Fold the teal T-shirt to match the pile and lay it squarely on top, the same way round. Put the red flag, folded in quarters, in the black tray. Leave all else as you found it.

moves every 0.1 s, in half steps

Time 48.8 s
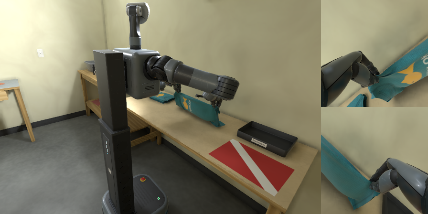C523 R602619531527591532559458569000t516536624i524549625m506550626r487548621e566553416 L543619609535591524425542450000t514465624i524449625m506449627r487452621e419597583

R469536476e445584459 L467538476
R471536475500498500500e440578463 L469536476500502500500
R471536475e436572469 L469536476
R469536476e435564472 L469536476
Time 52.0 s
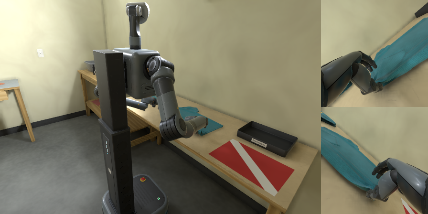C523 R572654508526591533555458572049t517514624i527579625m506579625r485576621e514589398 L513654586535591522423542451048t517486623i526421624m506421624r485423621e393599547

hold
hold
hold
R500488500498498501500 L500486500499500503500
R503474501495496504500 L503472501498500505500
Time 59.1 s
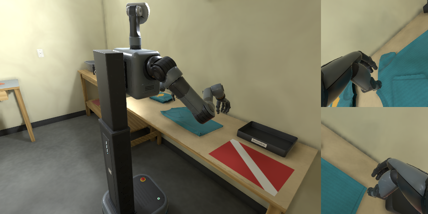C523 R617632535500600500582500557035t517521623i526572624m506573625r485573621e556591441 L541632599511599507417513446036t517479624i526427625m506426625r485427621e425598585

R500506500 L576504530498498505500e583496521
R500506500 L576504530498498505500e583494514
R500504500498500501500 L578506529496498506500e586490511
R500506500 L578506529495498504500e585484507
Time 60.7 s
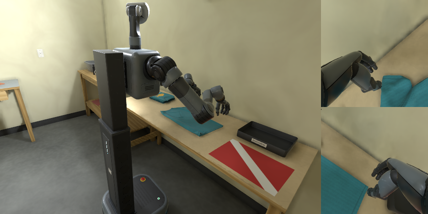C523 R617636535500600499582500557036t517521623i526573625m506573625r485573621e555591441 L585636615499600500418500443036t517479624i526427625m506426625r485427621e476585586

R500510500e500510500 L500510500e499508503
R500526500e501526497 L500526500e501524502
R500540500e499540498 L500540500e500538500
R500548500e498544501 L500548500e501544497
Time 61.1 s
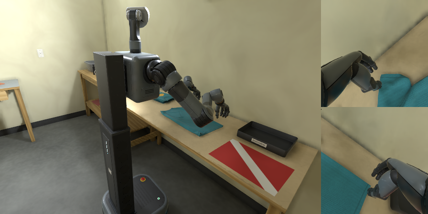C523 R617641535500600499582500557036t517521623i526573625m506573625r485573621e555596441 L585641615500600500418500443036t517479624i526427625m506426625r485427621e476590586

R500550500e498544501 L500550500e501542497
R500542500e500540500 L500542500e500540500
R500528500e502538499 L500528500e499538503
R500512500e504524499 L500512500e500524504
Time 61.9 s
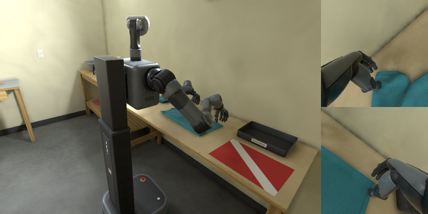C523 R617651535500600499582500557036t517520623i526573625m506573625r485573621e555606441 L585651615500600500418500443036t517479624i526427625m506426625r485427621e476600586

R500506500 L497506499
R498510501 L497512499
R498514501 L497516499
R498518501 L497518499
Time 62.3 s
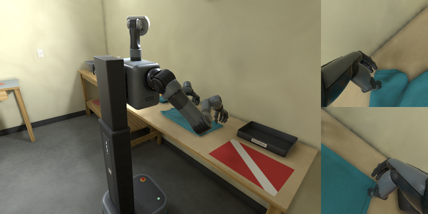C523 R617653535500600499582500557036t517520623i526573625m506573625r485573621e555607441 L584654615499600500418500443036t517479624i526427625m506426625r485427621e475600586

R500520500 L497518499
R500520500503500501500 L497518499
R500516500 L497518499
R500514500 L497514499
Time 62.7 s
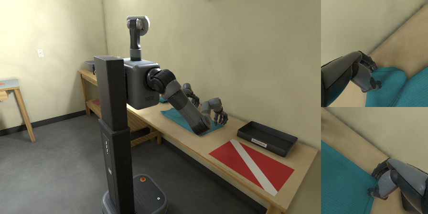C523 R617657535499600500582500557036t517520623i526573625m506573625r485573621e554608442 L584658615499600500418500443036t517479624i526427625m506426625r485427621e475601585

R498510501 L498510501
R498506501 L498508501
hold
R500502500
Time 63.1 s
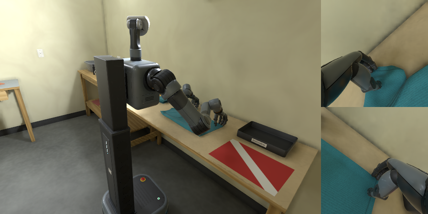C523 R616658536499600500582500557036t517520623i526573625m506573625r485573621e553608442 L583659615500600500418500443036t517479624i526427625m506426625r485427621e475602584

hold
hold
R500506500 L500508500
R500512500 L500514500
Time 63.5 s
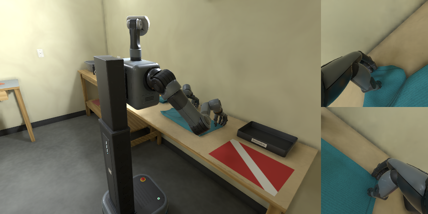C523 R616659536499600500582500557036t517520623i526573625m506573625r485573621e553609442 L583660615499600500418500443036t517479624i526427625m506426625r485427621e475602584

L500510500
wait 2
R500504500 L500504500
R500506500 L500506500m500501499
hold
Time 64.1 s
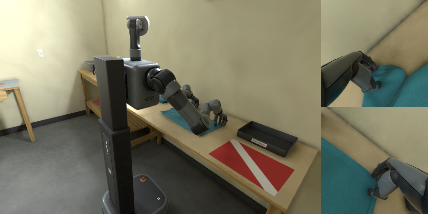C523 R616660536500600501582500557036t517520623i526573625m506573625r485573621e553609442 L583661615500600500418500443036t517479624i526427625m506427625r485427621e476602584

Lt499500500
hold
Rm500501500
Lm500499501
R500506500 L500506500
R500508500 L500508500t500500499
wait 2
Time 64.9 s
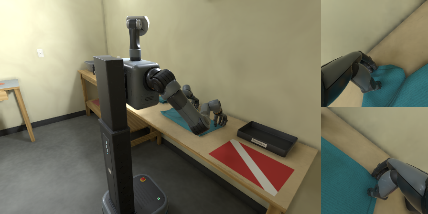C523 R616660536500600501582500557036t517521623i526573625m506573625r485573621e553609442 L583661615500600500418500443036t517479623i526427624m506427625r485427621e476602584

L500508500
Li500499501
Rt500502500i500497500m500497500r500497500 Lt500499501i500502501m500503500r500502500
R497508499t500504500i500495500m500495500r500495500 L497508499498500501500t500497501i500505500m500505500r500505500
R497508497i499495500r500495500 L497508497t500496501i499507500m500505500
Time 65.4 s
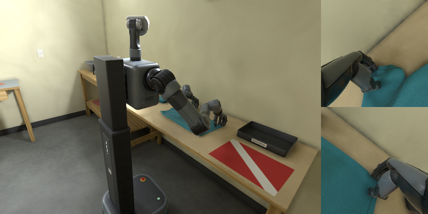C523 R616660535500600501582500557031t516522623i526570625m506570625r485570621e553609442 L583661615501600500418500443032t516478624i526430625m506430625r485430621e475602584

R497508497t500504500i499495500m500495500r500495500 L495510498t500495500i499507499m500505500r500504500
R497508497t500504500i499494500m500495500r500495500 L495510498t501495500i499506500m500505500r500504500
R496508495t500504500i499494500m500495500r500495500 L495508498t501495500i499506500m500505500r500504500
R496508495t501504500i499494500m500495500r500495500 L495508498t501495500i500505500m500505500r500504500
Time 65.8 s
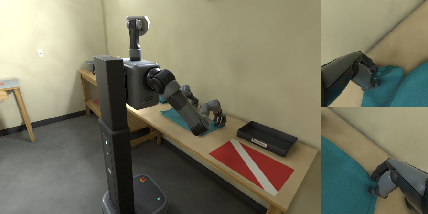C523 R615660535499600501582500557022t516526623i525564625m506565625r486565621e552609441 L582661614500600500418500443021t516474624i525436625m506436625r486434621e474603584

R497508497t500503500i499494500m500495500r500495500 L495510498t500495500i499506500m500505500r500504500
R497508497t500503500i499494499m500495500r500495500 L495510498t500495500i499506500m500505500r500504500
R497508497t500503500i499493499m500495500r500495500 L495510498t500495500i499506500m500505500r500504500
R497508497t500503501i499494500m500495500r500495500 L495510498t500494500i499507500m500505500r500504500
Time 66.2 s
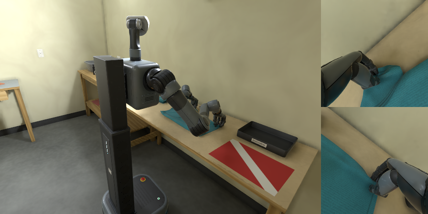C523 R614660534500600501582500557010t516531623i524556625m506558624r486558621e552609441 L581661613500600500418500443009t516468624i524443625m506442625r486439621e473604584

Rt500503500m500495500r500495500 Lt500494500i499507500m500505500r500504500
R499508498t500504500i500495500m500495500r500494500 Lt501494500i499508499m500505500r500505500
Rt501505500i499493499m500495500r501494500 Lt501494500m500506500r500505500
Rm500495500r501494500 Lt501493500m500506500r500505500
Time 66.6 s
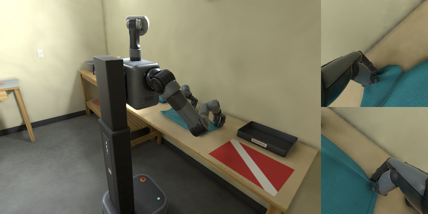C523 R614660534500600501582500557002t516534624i524552625m506552625r487551621e552609440 L581661613500600500418500443000t516464625i524449625m506448625r487445621e473604584

Rt500506500m500495500 L499510503t501496499m500503499r500505500
Rt500503500i500498500m500497500 Lt502481493i499512495m500505497r501507500
Rt502517494i499490496m500495497 Lt504468486i498519492m500509495
Rt504530487i499482492m500491495 Lt506459479i498524488m500511494
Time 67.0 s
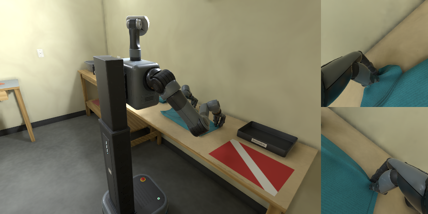C523 R614660534500600501582500557000t516535624i524549624m506550625r487548621e552609440 L581661613500600500418500443000t515463624i524451624m506450625r487452621e473604584

Rt506539481i498478489m500488493 Lm500511494
Lt507461480i498522489
hold
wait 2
R501506497499500498500 L496500500502500499500
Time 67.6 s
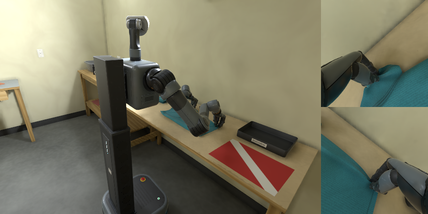C523 R614660534500600501582500557000t516536624i524549625m506550625r487548621e552609440 L581661613500600500418500443000t516462624i524450625m506450625r487453621e473604584

R499502496501500497500 L490492497
R496496495501500497500 L488478496501500497500
R493490494503500497500 L486468493503500497500
R493486494505500496500 L483464490505500496500
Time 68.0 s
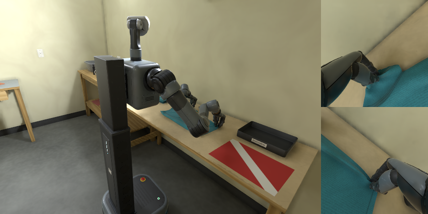C523 R613659533502600502582498557000t516536624i524549625m506550625r487548621e551610438 L579656612502600501418502443000t515462624i524451625m506450625r487453621e468606586

R493486494502500495500 L482468488502500495500
R493488494502500495500 L481468490502500495500
R493490494504500494500 L479470489503500497500
R493492492505500496500 L478472487503500497500
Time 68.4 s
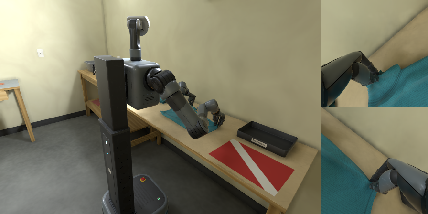C523 R612657532506600504582493557000t516537624i524549625m506550625r487548621e549610435 L575649610506600504418507443000t515462624i524451625m506450625r487453621e462607587

R491490495505500496500 L477474485504500494500
R491492495502500495500 L475474486504500494500e469504508
R491492495502500495500 L473474487503500497500
R491492495504500494500 L474476484503500497500
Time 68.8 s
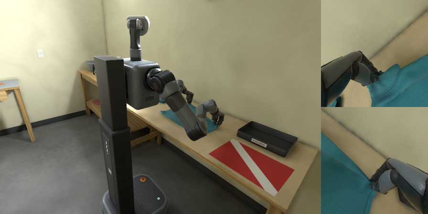C523 R610654531509599507582489557000t516537624i524549625m506550625r487548621e547611432 L569643607510599507418512444000t515462624i524451625m506450625r487453621e455609588

R491494493504500494500 L474476484504500494500
R490494491504500494500 L472478483504500494500
R488494492504500494500 L472480483504500494500
R489494494504500494500 L471484481504500494500
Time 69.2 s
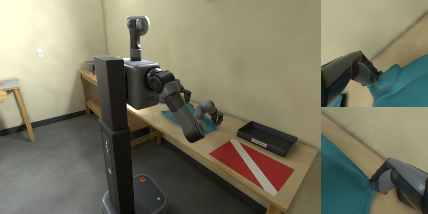C523 R608653529514599510581483556000t516537624i524549625m506550625r487548621e544612429 L564638603514598510419517444000t515462624i524451625m506450625r487453621e448611588

R491496493504500494500 L469488482504500494500
R489496494506500493500 L469492480504500494500
R488498492506500493500 L469496480504500494500
R490500491504500494500 L469500480504500494500
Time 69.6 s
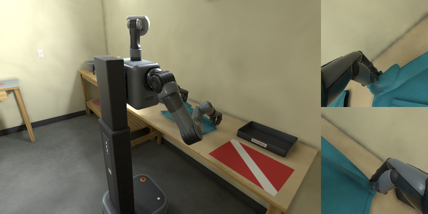C523 R606652528519597514580477556000t516537624i524549625m506550625r487548621e540613426 L557636599519597513420523445000t515462624i524451625m506450625r487453621e439613586

R491502493504500494500 L469506480504500494500
R491502495505500491500 L470512479506500493500e459506488
R491502493505500491500 L470516479506500493500
R491502493504500494500e485502489 L470518479504500494500
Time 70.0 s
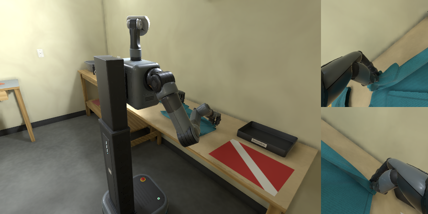C523 R604652527524596517578470555000t516537624i524549625m506550625r487548621e535614423 L550638595524596517421530446000t515462624i524451625m506450625r487453621e431615583

R491504493504500494500e485502489 L471518481504500494500
R493504494504500494500e483504490 L471520481504500494500
R493504494504500494500e482506492 L471522481504500494500
R493504494505500496500 L474522482502500495500
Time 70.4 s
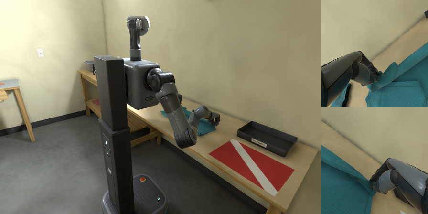C523 R602653526528594520577466554000t516537624i524549625m506550625r487548621e532615421 L544642591528594519423534447000t515462624i524451624m506449625r487453621e422616579

R494504496503500497500 L474524482502500495500
R494504496502502495500 L474524482503500497500t508462480
R492504497503500497500 L474524484503500497500
R493504494503500497500 L474524484503500497500
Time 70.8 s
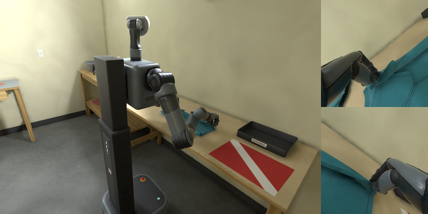C523 R601654525531592522576462553000t516537624i524549625m506550625r487548621e528616420 L538647587532592522424539447000t514462624i524452624m506449625r487453621e415617574

R493504494502500495500t506537481 L474524482503500497500
R494506496503500497500 L476522484503500497500
R497504497503500497500 L482518488501500497500
R497502499 L488514492501500497500
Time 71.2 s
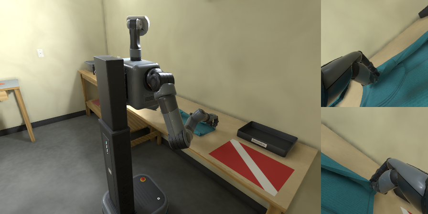C523 R599655524534591524575459552000t516537624i524549625m506550625r487548621e525617420 L533652584534591524425541448000t514462624i524452624m506449625r487453621e409617570

R497502499 L491508495
R499500498 L495504498
hold
hold
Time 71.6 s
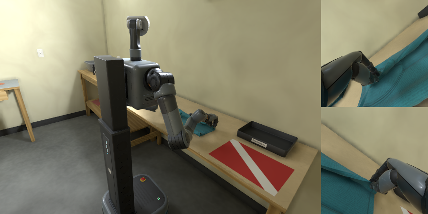C523 R599655524534591524575458552000t516537624i524549625m506550625r487548621e524617420 L532653583535591524425542448000t514462624i524452624m506449625r487453621e408617568

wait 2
Rt505533484i499482491m500491495r500502500 Lt507466483i499517491m500509495r500498500
Rt503514493i500498498m500504498r499511501 Lt504486493i500501498m500497498r499489501
Rt501492499i501515501m500517500r498523502 Lt503509499i501484501m500485500r498479501
Rt500483500i502522500m500521500r498522500 Lt503518500i502477500m500481500r498478500
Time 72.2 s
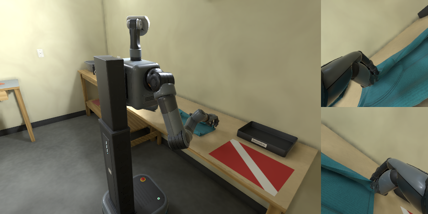C523 R599655524534591524575458552006t517536622i524557625m506560624r486563623e524617419 L532653583535591524425542448004t516462622i524443625m506440624r486438622e408617568

Rt500479501i502522499m500519500r499515499 Lt503522501i502477500m500482500
Rt500487501i501513499m500509500 Lt500514501i501487500m500490500r499493499
Rt500496500i500504500r500502499 Lt500505500i500496500
Li500501500r500499500
Rt500501500 Lt500499500
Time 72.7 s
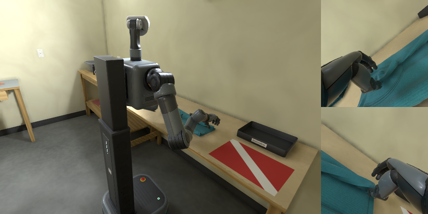C523 R599655524534591524574458552037t517520623i526573625m506573624r485573621e524617419 L532653583535591524425542448036t517480624i526427625m506427625r485427621e408617568

Ri500499500
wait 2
R497492497499500503500 L497492497497500503500e500494511
R493484494496500506500 L491482493496500506500
R487478488493498509500 L485476489493500509500m500501500
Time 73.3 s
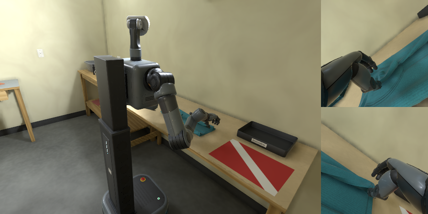C523 R599653523532592523575461553036t517520623i526573625m506573624r485573621e526616418 L531651582533592522424540448036t517479624i526427625m506427625r485427621e408615570

R481474486492496512500 L481472486492502512500
R481474484490494513500 L480470488493504514500
R483472485490494513500 L482470492491504514500
R489470487492492512500 L488468496492506512500
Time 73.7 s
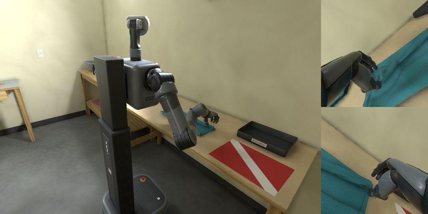C523 R594647519523596518576471558036t517520623i526573625m506573624r485573621e531610413 L526645579524596515420528447035t517479624i526427625m506428624r485427621e407613574

R496466489493490509500 L490468502495510510500
R502462488492488507500 L492466507495510510500
R503460490492488507500 L495464510495510509500e507476538
R505460491492490507500 L495464510495510509500e507474540
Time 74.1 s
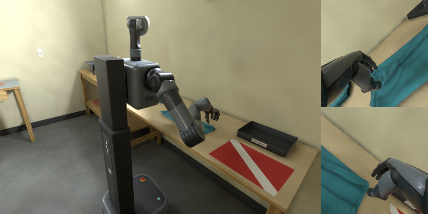C523 R594640517515598514573479565036t517520623i526573625m506573624r485573621e539602409 L525638580518598510414521453035t517479624i526427625m506428624r485427621e407609581

R505460491492490507500e538456487 L496464512495510509500
R505462490492488507500e535452486 L495464510495510510500
R505460491494488507500e531456490 L495466510497510510500
R503464492494490507500e525462492 L497468510497508508500
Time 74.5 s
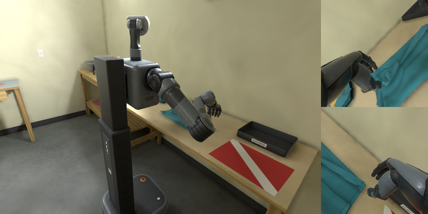C523 R595632515510599510569486571036t517520623i526573625m506573624r485573621e546593406 L524631582512599506410514458035t517479624i526427625m506428624r485427621e409603588

R503470492496494506500e519468495 L497474508496506506500
R502478495497494503500 L498482505498506505500
R501486497497496503500 L498488505
L499492503498502501500
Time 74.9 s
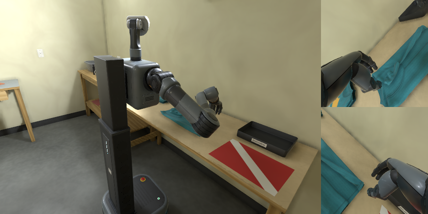C523 R595626513505600507565491575036t517520623i526573625m506573624r485573621e549587405 L523626584508600504408509462035t517479624i526427625m506428624r485427621e410600592

hold
hold
hold
R500508511495502504500t500494500i501506500m500506500r499506500 L512510502498498507500t500505500i501495500m500494500r499494500
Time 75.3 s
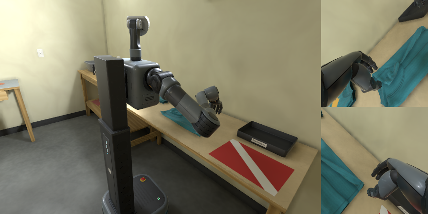C523 R595626513505600507565491575036t517520623i526573625m506573624r485573621e550587405 L523626584508600503408509463035t517479624i526427625m506428624r485427621e410600592

R501520523488504509500t500493500i501507500m500507500r499507500 L525520503494496513500t500507500i501493500m500492500r499493500
R504530537484506515500 L538530509490494519500
R505536545481506518500 L547536510488494524500
R502538549479506519500 L548538507489494526500
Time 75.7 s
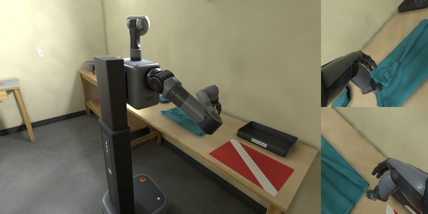C523 R595633522493600494569509572050t517514623i527580625m506580625r484580621e557591417 L531633585491600495409490459049t517486624i527420625m506420625r484420621e424603595

R501538547479508519500 L547538505489494526500
R501536545479508519500 L543538507488496524500
R501536540479508519500 L541538505488496524500
R499538530484506515500 L532538505490496519500
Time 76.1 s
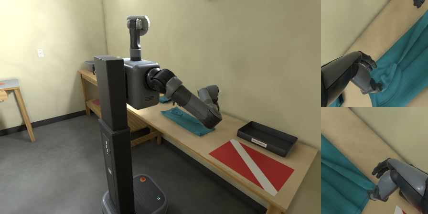C523 R595641530477595479570531565050t517514623i527580625m506580625r484580621e563595436 L540642586473595486415469458050t517486624i527420625m506420625r484420621e442604595

R499538520491502510500 L522538502494498511500
R497536508 L508538499498498505500
R496536500 L500538496
R496534495 L499536496
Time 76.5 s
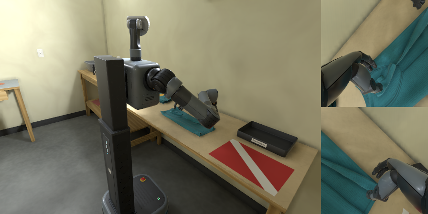C523 R594650532474594477569535564050t517514623i527580625m506580625r484580621e563597441 L542650586469594484417465457050t517486624i527420625m506420625r484420621e447606594

R498528494 L497532499
R500520496 L497522499
R501514497 L497514499
R499506498500502500500 L500506500
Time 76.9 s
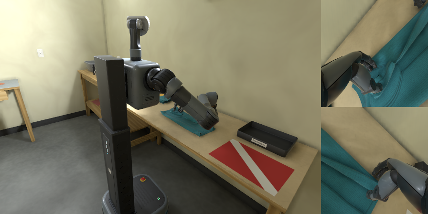C523 R594654531474594477569534564050t517514623i527580625m506580625r484580621e562599440 L541655585469594484417465457050t517486624i527420625m506420625r484420621e445607593

L500502500
hold
hold
R497500497 L494500496
R494502491 L490500491
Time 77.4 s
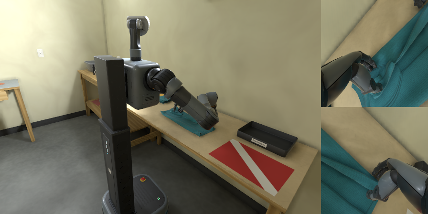C523 R594654531474594477569534563050t517514623i527580625m506580625r484580621e562599440 L541655585469594484417465457050t517486624i527420625m506420625r484420621e445607592

R492502484 L485500489
R488502481 L480500487
R486502482 L477502485
R489502483 L479502485
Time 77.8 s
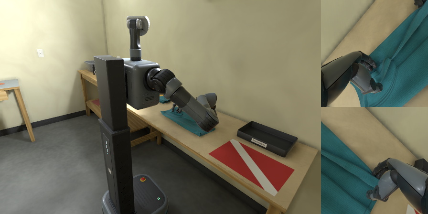C523 R592654528474594477569534563050t517514623i527580625m506580625r484580621e560599436 L537655583469594484416466457050t517486624i527420625m506420625r484420621e441608592

R489502483 L479502485
R488502481 L479500485
R486502482 L479500485
R486502482 L480500487
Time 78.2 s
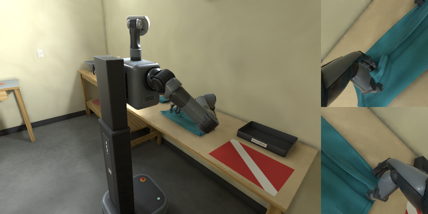C523 R589655523474594478570534563050t517514623i527580625m506580625r484580621e559599431 L532655579469594484416466457050t517486624i527420625m506420625r484420621e437609591

R487502484 L477500485
R486504482 L477500485
R486502482 L480500487
R488502481 L479500485e482496503
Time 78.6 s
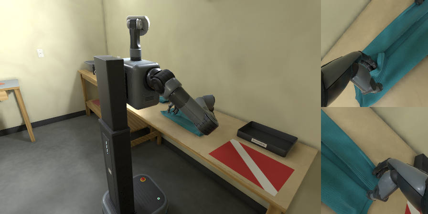C523 R586655519474594477570534563050t517514623i527580625m506580625r484580621e557599427 L527655576469594484416465457050t517486624i527420625m506420625r484420621e433609590

R487502484 L479500485
R487502484 L479500485
R486500482 L478500487
R486498482 L478496487
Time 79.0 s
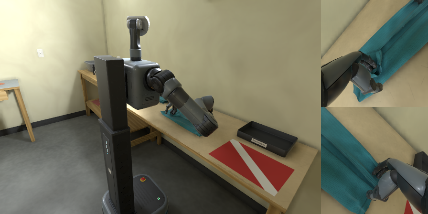C523 R583656515474594477570534563050t517514623i527580625m506580625r484580621e555598423 L523655573469594484416465457050t517486624i527420625m506420625r484420621e428609590

R484496482 L479496485
R484496482 L480496487
R487496484 L482496488
R489496487e499488486 L486496491
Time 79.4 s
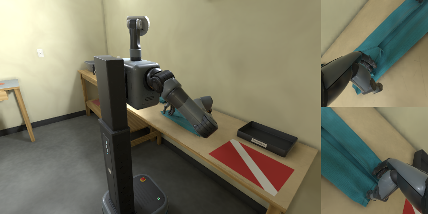C523 R580655512474594478570534563050t517514623i527580625m506580625r484580621e554597419 L518654570469594484417465457050t517486624i527420625m506420625r484420621e424609590

R492498490 L489496494
R495498493 L491500495
L497500497
R500500500
